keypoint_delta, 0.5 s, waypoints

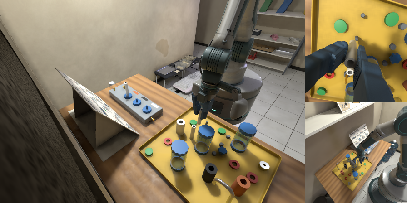R 193 457 452, 0 100 0, 64 0 -77, 16. Base. Camera 569, -3 64 77, 100 4 0

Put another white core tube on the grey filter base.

R342430593509500489489500513
